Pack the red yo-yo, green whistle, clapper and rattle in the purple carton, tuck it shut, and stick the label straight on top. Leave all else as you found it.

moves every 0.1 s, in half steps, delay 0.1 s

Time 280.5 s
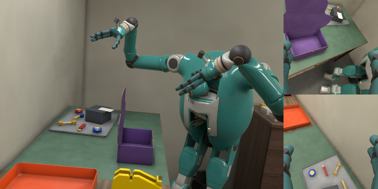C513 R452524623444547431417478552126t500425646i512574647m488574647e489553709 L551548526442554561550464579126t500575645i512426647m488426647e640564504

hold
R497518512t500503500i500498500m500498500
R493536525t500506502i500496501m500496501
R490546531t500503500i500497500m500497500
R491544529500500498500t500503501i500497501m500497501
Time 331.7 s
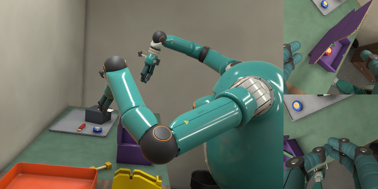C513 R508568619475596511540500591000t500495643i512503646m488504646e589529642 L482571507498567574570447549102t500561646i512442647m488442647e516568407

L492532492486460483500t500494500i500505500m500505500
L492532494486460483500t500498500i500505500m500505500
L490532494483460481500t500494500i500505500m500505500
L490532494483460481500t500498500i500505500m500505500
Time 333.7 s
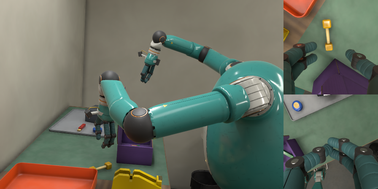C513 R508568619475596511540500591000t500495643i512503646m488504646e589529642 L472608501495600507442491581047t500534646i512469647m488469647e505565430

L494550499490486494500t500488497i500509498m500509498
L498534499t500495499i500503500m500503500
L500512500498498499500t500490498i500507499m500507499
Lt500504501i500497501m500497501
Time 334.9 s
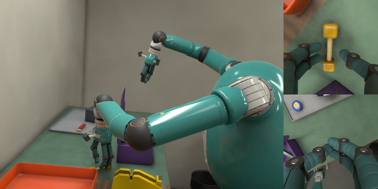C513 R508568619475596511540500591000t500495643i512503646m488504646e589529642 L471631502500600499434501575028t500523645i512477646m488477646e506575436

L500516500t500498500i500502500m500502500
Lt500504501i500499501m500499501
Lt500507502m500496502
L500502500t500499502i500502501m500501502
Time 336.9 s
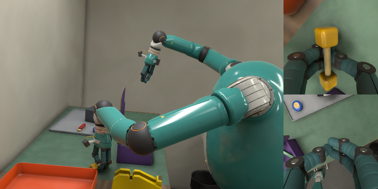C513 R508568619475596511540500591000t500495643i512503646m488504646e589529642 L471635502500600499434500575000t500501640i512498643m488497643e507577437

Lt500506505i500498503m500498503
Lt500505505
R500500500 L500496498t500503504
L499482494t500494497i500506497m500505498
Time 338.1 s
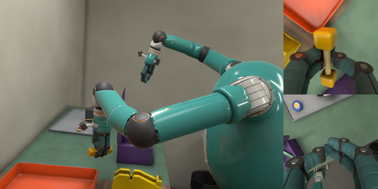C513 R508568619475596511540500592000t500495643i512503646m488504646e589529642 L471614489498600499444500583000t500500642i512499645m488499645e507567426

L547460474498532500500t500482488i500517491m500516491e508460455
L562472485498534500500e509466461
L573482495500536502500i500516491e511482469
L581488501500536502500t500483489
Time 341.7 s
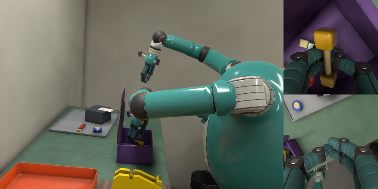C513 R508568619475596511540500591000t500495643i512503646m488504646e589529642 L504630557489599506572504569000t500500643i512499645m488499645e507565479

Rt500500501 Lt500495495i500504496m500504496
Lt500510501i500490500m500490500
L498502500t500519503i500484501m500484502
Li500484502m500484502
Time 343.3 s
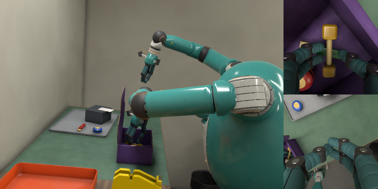C513 R508568619475596511540500591000t500496644i512503646m488504646e589529642 L503630559489599507572503569024t500522645i512481646m488480646e507564481

Lt500502501
hold
hold
hold
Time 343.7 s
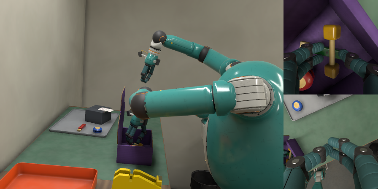C513 R508568619475596511540500591000t500496644i512503646m488504646e589529642 L503630559489599507572503569024t500522646i512481646m488480646e507564481

Lt500501501
hold
hold
L503490495
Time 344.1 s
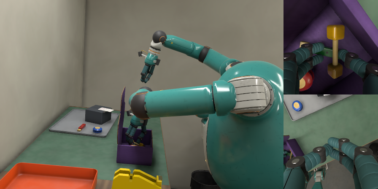C513 R508568619475596511540500591000t500496644i512503646m488504646e589529642 L503630559489599507572503569024t500522646i512481646m488480646e507564481

L506466490t500501500
L515440478499506502500t500499499
L530426462495514505500
L537422442494520508500
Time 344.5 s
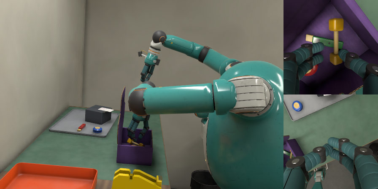C513 R508568619475596511540500591000t500496644i512503646m488504646e589529642 L506621555488599506574505567024t500522646i512481646m488480646e505561478

L542422426492528508500t500501500i500498500m500499500e477460448
L535424413492534508500t500502500i500497500m500498500
L521424407493538506500t500501500i500498500m500499500
L498424406497540503500t500505500i500494500m500495500
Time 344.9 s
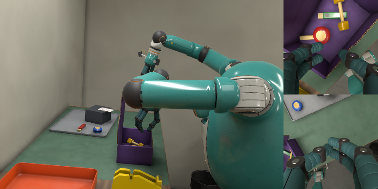C513 R508568619475596511540500592000t500496644i512503646m488504646e589529642 L513604539482598505586513549026t500523646i512479647m488479646e500552467

L474426410499542502500i500495500
L449428418502542500500m500496500
L429432427505540497500
L412438435507540496500
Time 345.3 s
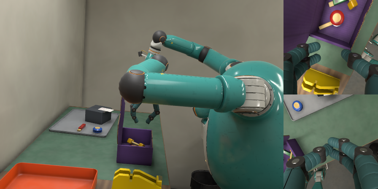C513 R508568619475596511540500592000t500496644i512503646m488504646e589529642 L506588520483598512597514521035t500527646i512474647m488475646e499542445

L403446445511538495500
L395456457515536494500
L387468467517534494500
L382482481516532496500
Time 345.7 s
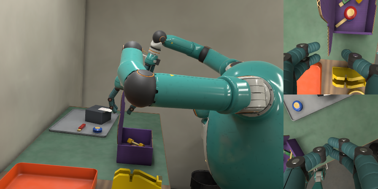C513 R508568619475596511540500592000t500496644i512503646m488504646e589529642 L485577510492596525599510495036t500527646i512474647m488474646e503539425

L384498497516528496500
L397506508514522497500
L414506510510514500500
L445504509506508501500
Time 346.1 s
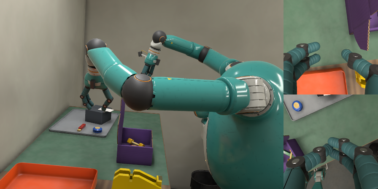C513 R508568619475596511540500591000t500496644i512503646m488504646e589529642 L462576509501593537597508477036t500527646i512474647m488474646e502542428

L477502506502504501500
hold
hold
hold
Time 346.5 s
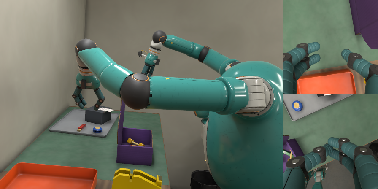C513 R508568619475596511540500591000t500496644i512503646m488504646e589529642 L457576510502592538596509475036t500527646i512474647m488474646e501542432

B499498502
B497494506
B494487512
B491481518
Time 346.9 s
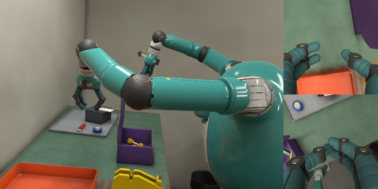C513 R507568619475596511539500592000t500496644i512503646m488504646e589529643 L458577510501592538597509476036t500527646i512474647m488474646e502542432

B488475523
B487471527
B485468530
B484466532
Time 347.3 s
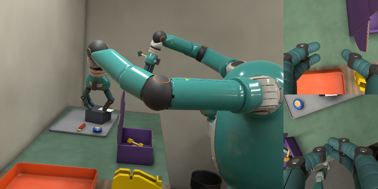C513 R508568621474596509533500595000t500496644i512503646m488504646e587529650 L466577509498592538598509483036t500527646i512474647m488474646e515542434

B484464533
B484465532
Rt500499500 B485466531
B486469529
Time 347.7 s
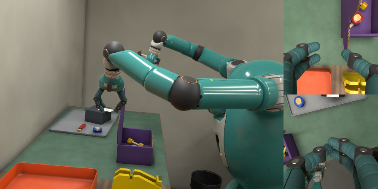C513 R508568625474596506523500597000t500496644i512503646m488504646e584529660 L477576508494592538599509493036t500527646i512474647m488474646e533542438

B488473526
B490478521
B492484516
B495490510
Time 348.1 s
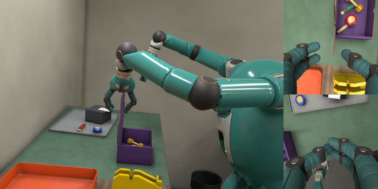C513 R507568627473596504516500599000t500495644i512503646m488504646e580529668 L485576508492592537600509500036t500527646i512474647m488474646e547542443

hold
hold
hold
R491506482500486502500i500500499 L500502500
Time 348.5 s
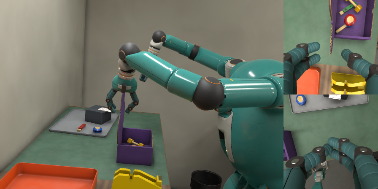C513 R507568626473596504515500599000t500495644i512503646m488504646e580529670 L486577508491592537600509501036t500527646i512474647m488474646e550542444

R483512465500470502500t500496501i500503500m500502500
R479516455500458504500t500492501i500509500m500507500 L500504502
R477516453502452504500t500492502i500508501
R477514455502448504500t500492501i500509501m500508501 L498504500
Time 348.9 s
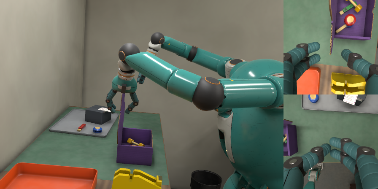C513 R503570619471596497491500600000t500490644i512508646m488507646e577531668 L486577508491592537600509501036t500527646i512474647m488474646e550543444

R479514459500448506500m500506501 L500504500
R481512463500448506500t500495500i500505500m500506500 L500506500
R483512463500448504500m500505500 L500506500
R483512463500446504500t500497500i500503500m500504500
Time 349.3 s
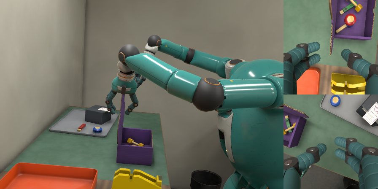C513 R499573610471595486454499589014t500483645i512515647m488515647e572534666 L486578508491592537600509501036t500527646i512474647m488474646e550543444

R481514463500446506500t500497500i500504500m500504500 L500506500
R481512465500448506500 L500506500
R483512465500448504500t500496500i500504500m500504500 L500506500
R481512463500448504500 L500506500
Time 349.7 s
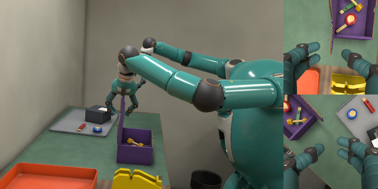C513 R495576602475593474423497564022t500480645i512519647m488519647e568538663 L486579508491592537600509501036t500527646i512474647m488474646e550544444

R479514461502448504500t500496500i500504500m500504500 L498508500
R477514457502446506500 L498508502
R477514453500448506500t500496500i500504500m500504500 L500506500
R478516451500452504500 L500504500
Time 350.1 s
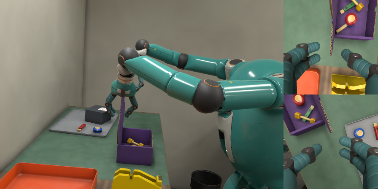C513 R491579592483593466405494529030t500476645i512523647m488523647e561542656 L486581509491592537600509501036t500527646i512474647m488474646e550544444

R477516453500458504500i500503500 L500504500
R485510472500476504500
Rm500501500
R500500500
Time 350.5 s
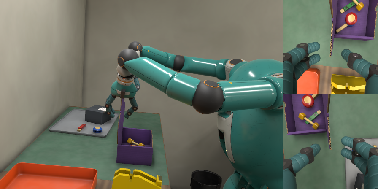C513 R488581585490592463401491505035t500473645i512526647m488525647e555544647 L486582508491592537600509501036t500527646i512474647m488474646e550545444

R502500500500500500500
R500502498i500499500m500499500 L500504500t500499500
R498514494t500503499i500496499m500497499 L498514504t500496499i500503500m500502500
R496526490t500503500i500496500m500496500 L498526510t500496500m500503500
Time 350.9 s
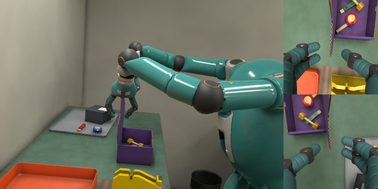C513 R488582584490592463401491505035t500473645i512526647m488526647e555544647 L486582509491592537600509501036t500527646i512474647m488474646e550545444

R496532488t500502500i500498500m500498500 L498532512500500502500t500497500i500502500m500502500
R496532486500500502500t500505499i500496499m500496499 L500532512t500494499i500504499m500505499
R498532486t500499500i500499500m500499500 L500532512t500499500i500501500m500500501
R498530488t500503499i500497499m500497499 L500530512t500497499i500503499m500503499
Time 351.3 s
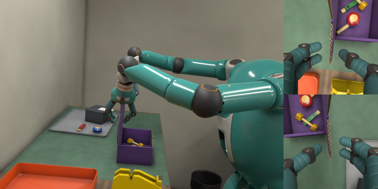C513 R487589581489592463401490505027t500478645i512522646m488522646e554547646 L486589511491592537600509501026t500521645i512478646m488478646e550548445

R498518494t500501501i500498501m500498501 L500518508t500498501i500502501m500502501
Rt500503501i500496501m500496501 Lt500496500i500504500m500505500
R500500498t500503501i500496501 L500500500i500504501
Rt500504500i500494500m500495500 Lt500496500i500505500m500505500
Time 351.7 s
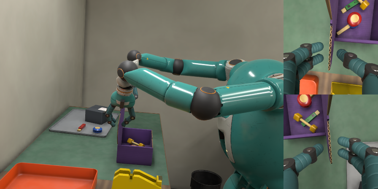C513 R487592580489592463401490505022t500479645i512519647m488519647e554549645 L486592512491592537600510502021t500518645i512480646m488481647e549550445

Rt500505500i500494500m500494500 Lt500496500i500505500m500505500
Rt500505500i500494500m500494500 Lt500496500i500505500m500505500
Rt500505500i500494500m500494500 Lt500496500i500505500m500505500
Rt500505500i500494499m500494499 Lt500496500i500505500m500505500
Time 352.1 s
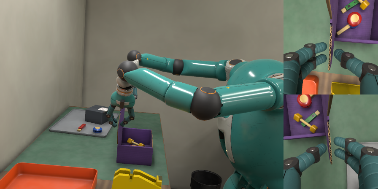C513 R487592580489592463401490505010t500485645i512512647m488513647e554549645 L486592512491592537600510501010t500514645i512486647m488486647e549550445

Rt500505500i500494499m500494499 Lt500496500i500505500m500505500
Rt500505500i500494500m500495500 Lt500496500i500505500m500505500
Rt500505500i500496500m500495500 Lt500496500i500505500m500505500
Rt500503499i500498499m500499499 Lt500500501i500503499m500501499
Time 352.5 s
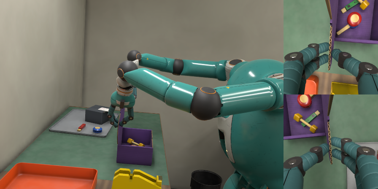C513 R487592580489592463401490505000t500489646i512507647m488507647e554549645 L486592512491592537600510501001t500509645i512491647m488491647e549550445

Rt500507496i500495497m500496497 Lt500497498i500503498m500503498
Rt500510494i500492495m500493496 Lt500492496i500506497m500506497
Lt500490495i500508497m500508497
R500500502500502500500t500510496m500492497 Li500507497
R504498500500510498500i500492497 L504500500500490498500t500490496i500508497
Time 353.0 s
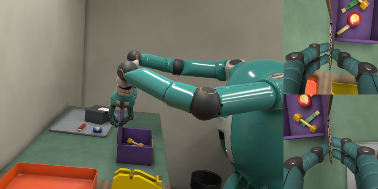C513 R487592580489592463401490505000t500491645i512506646m488507646e554549645 L486592512491592537600510501000t500508645i512493646m488493646e549550445

R508500500500520494500 L508500500502478494500
R510500498498530490500 L510500500502470488500m500508497
R512500496496538486500 L512500502502462486500i500507497
R514500494493544484500 L514500504505456484500
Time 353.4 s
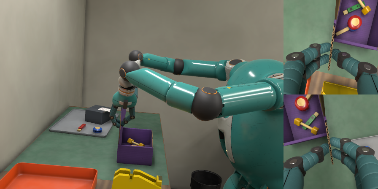C513 R489592580488593464403496523000t500491645i512505646m488507646e554549646 L487592513490593537598503519000t500508645i512493646m488492647e550550444

R516500493491546484500 L516500507509454484500
R516500491489550484500 L518500511511450482500
R514500486488552486500i500495498m500490496 L516500512511448482500i500505497m500511495
R515500484484552485500 L516500515513448484500
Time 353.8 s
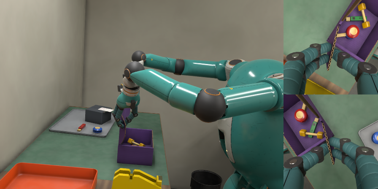C513 R492592579486592463417510555000t500491645i512505646m488508647e556549649 L491592513488592537585490552000t500508645i512494646m488491647e552550442

R513502482482552485500 L513502516516450487500
R511502480482550487500e511502516 L511502516518450487500
R511502480480548489500 L509502516518450489500t500490495i500506498m500509497
R509502482480546493500 L507502516518452491500
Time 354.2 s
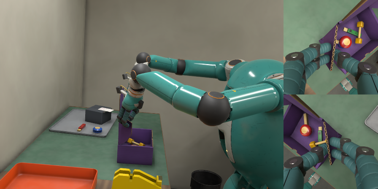C513 R494592576481589459445525580000t500491646i512505646m488507646e558550652 L493592516482589542558475578000t500508645i512493646m488492646e554552439

R505502482480546495500 L507502516520454493500
R503502482480544495500 L505502516520456495500
R503502482480540497500 L503502516518460497500
R503502484482538499500 L502502514516462499500
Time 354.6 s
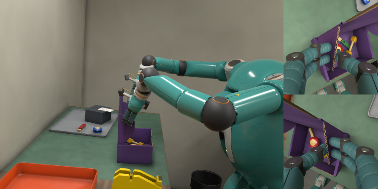C513 R496592572470584455475538589000t500490646i512505646m488507646e561551655 L495592520472584546528462588000t500509646i512494646m488492646e556554435

R502502488484534501500t500512494i500494497m500493497 L502502512514466500500
R508506492490522504500 L510506508512478502500i500504498m500507497
R520510497494510504500 L520508505508490504500
R530516497494502506500 L530514501506498506500
